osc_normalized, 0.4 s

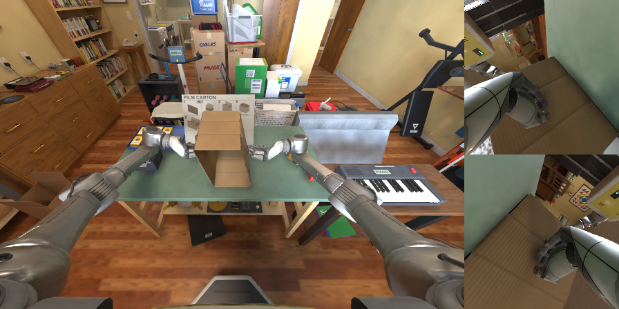R 693 -93 931, 47 88 -8, -88 47 -4, 9, tips 16 38 134, 25 63 135, 7 63 135, -12 64 131. L 696 149 933, 47 -85 -24, 88 45 13, 10, tips 16 -38 134, 25 -64 136, 6 -63 135, -11 -64 131. Base. Head 0 46. Camera 138 0 1466, 69 0 -72, 0 -100 0

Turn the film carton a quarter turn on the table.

[0.012, -0.023, 0.004, 0.002, 0.001, 0.011, 0.81, 0.000, 0.000, 0.000, 0.000, 0.000, 0.000, 0.000, 0.000, 0.000, 0.000, 0.000, 0.000, 0.008, -0.156, -0.014, -0.084, 0.007, -0.004, 0.81, 0.000, 0.000, 0.000, 0.000, 0.000, 0.000, 0.000, 0.000, 0.000, 0.000, 0.000, 0.000, 0.000, 0.000, 0.000, 0.000, 0.000]
